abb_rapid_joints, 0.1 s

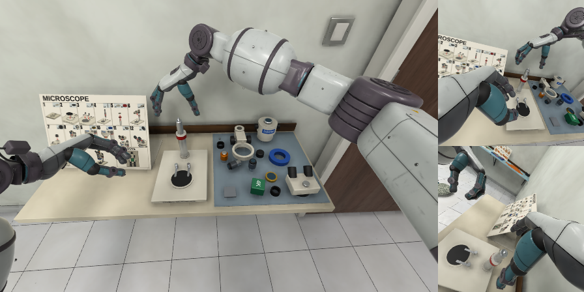R joints 113 18 -76 72 101 -67 -35, 825 118 982, -1 1 -100, 8 100 1, 119, tips 21 -13 152, 34 130 154, 9 130 154. L joints 33 33 15 133 61 -81 48, 594 253 960, 11 -70 -70, -99 -15 0, 32, tips 21 -32 153, 33 -84 155, 9 -84 154. Torso joints 396. Base. Head -3 43. Camera 232 -4 1352, 73 -4 -68, -5 -100 0
T_ROB_R: MoveAbsJ [112.8,18.1,-76.3,72.1,100.9,-67.3,-35.3], vmax, fine, tool0;
T_ROB_R: g_MoveTo 119.0;
T_ROB_R: Set_thumb [21.4,-13.2,151.8];
T_ROB_R: Set_index [33.6,129.6,153.6];
T_ROB_R: Set_middle [9.3,130.2,154.4];
T_ROB_L: MoveAbsJ [33.1,33.4,15.1,133.4,61.1,-80.8,47.6], vmax, fine, tool0;
T_ROB_L: g_MoveTo 31.5;
T_ROB_L: Set_thumb [20.9,-32.1,153.1];
T_ROB_L: Set_index [33.2,-83.9,154.7];
T_ROB_L: Set_middle [8.8,-84.2,154.3];
Set_torso [395.9];
Set_base [0.0,0.0,0.0];
Set_head [-3.0,42.8];

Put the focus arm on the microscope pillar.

T_ROB_R: MoveAbsJ [112.8,18.8,-75.9,72.1,101.3,-67.9,-36.0], vmax, fine, tool0;
T_ROB_R: Set_thumb [21.5,-10.9,152.3];
T_ROB_R: Set_index [33.6,127.8,154.3];
T_ROB_R: Set_middle [9.4,130.1,154.5];
T_ROB_L: g_MoveTo 32.1;
T_ROB_L: Set_thumb [21.0,-32.1,152.7];
T_ROB_L: Set_index [33.2,-84.2,154.8];
T_ROB_L: Set_middle [8.8,-84.4,153.7];
Set_base [-0.1,0.1,0.0];
